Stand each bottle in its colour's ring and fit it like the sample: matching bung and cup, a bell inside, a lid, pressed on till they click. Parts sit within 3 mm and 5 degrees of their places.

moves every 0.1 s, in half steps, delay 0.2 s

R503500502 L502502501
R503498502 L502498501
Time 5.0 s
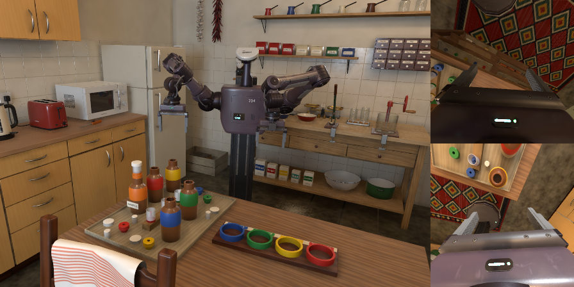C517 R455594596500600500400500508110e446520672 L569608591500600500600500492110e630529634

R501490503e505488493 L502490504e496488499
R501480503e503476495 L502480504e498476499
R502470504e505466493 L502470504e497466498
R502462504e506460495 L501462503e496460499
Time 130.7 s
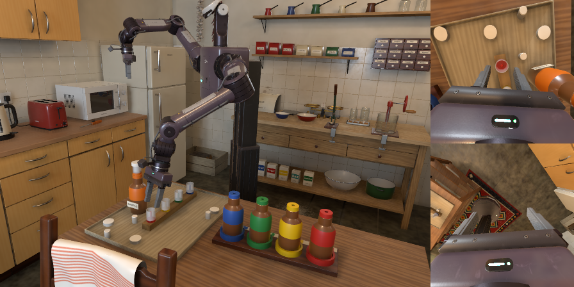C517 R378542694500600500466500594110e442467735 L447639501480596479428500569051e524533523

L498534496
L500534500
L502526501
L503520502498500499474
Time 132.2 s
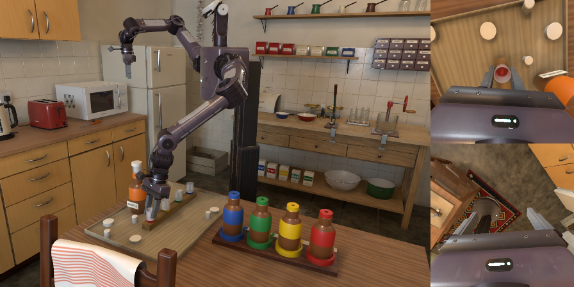C517 R378542694500600500466500594110e442467735 L446649499480596479428501569033e520538524

L506446499
L518442495
L532444488500498500500
L555450477502494501500
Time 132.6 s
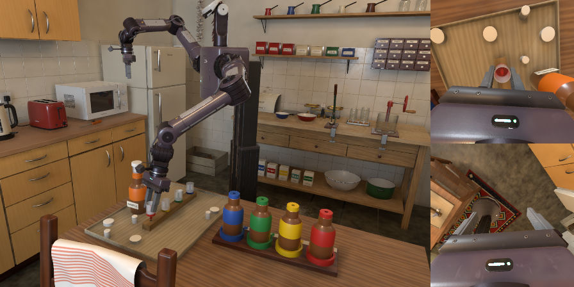C517 R378542694500600500466500594110e442467735 L447641499480596479428501569033e523534523

L576454468502490501500
L587456463500486500500
L590456462500480500500
L590456462500478500500
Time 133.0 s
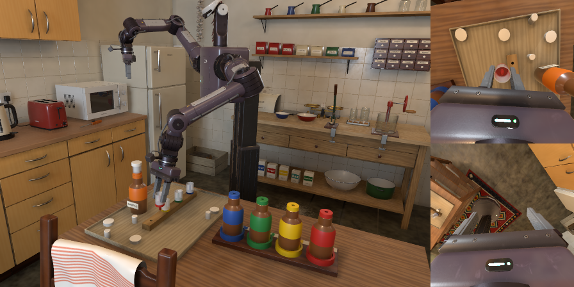C517 R378542694500600500466500594110e442467735 L461628493481596478424500565033e540525524

L590456462500476500500e565476518
L590456462500476500500e558482521
L591456463500476500500e553478525
L596458464500476500500e551480525
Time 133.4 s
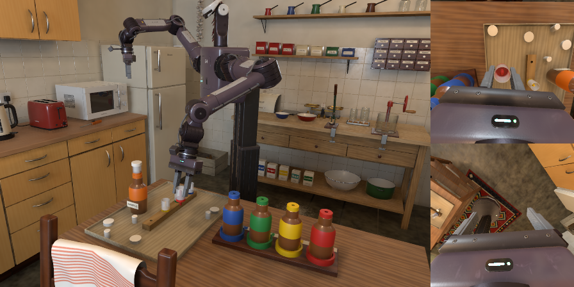C517 R378542694500600500466500594110e442468734 L481618484485596475414500550033e555519529

L597462465501476498500
L597466470500474500500
L600472472498474499500
L601474473498476499500
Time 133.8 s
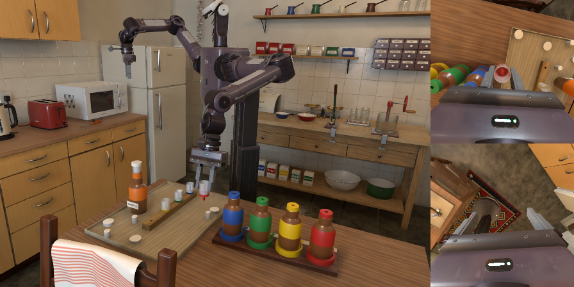C517 R378541694500600500466500594110e442468734 L499610477489596473407499536033e564515534

L604476477500476500500
L606482481500474500500
L606488484500474500500e530490531
L607492487500476500500e528496529
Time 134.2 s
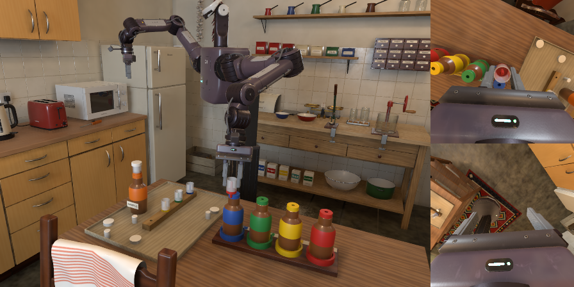C517 R378542694500600500466500594110e442468734 L525603470495596471401500514033e574509543

L608494488498476499500e523494526
L609498490498476499500e520492524
L608502495500476500500e518496523
L608502495500476500500e513498516
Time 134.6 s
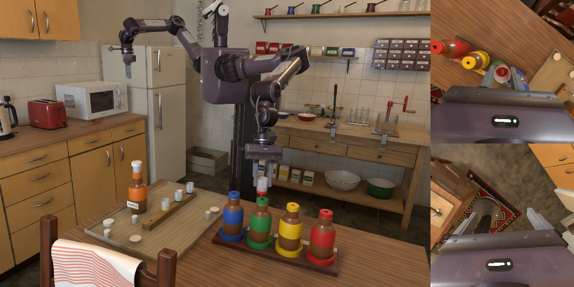C517 R378542694500600500466500594110e442468734 L546601467501596470400500497033e579508548

L607502494500478500500e509500511
L601502495500482500500
L591502495498486499500
L574500498
